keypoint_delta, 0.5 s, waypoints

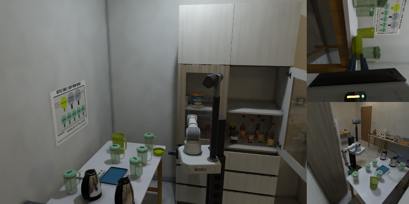R 158 1227 2410, -97 4 22, -5 -100 -3, 13. Base. Camera 1255, 0 27 96, 100 1 0

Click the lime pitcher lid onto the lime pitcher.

R502509501498490502502490504 B500500500
